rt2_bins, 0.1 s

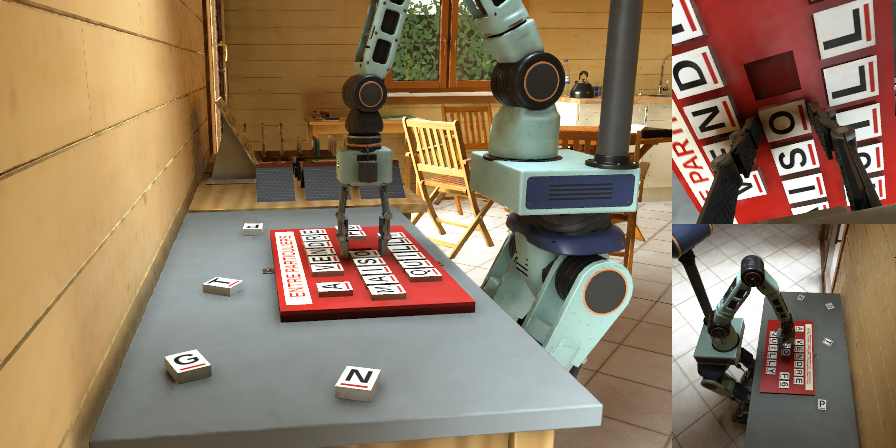R 352 48 33, 0 0 -100, -100 -1 0, 59. Base. Camera 550 1231 359, -12 -97 -23, -99 12 0

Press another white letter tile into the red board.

0 128 128 128 128 128 128 135 128 128 128
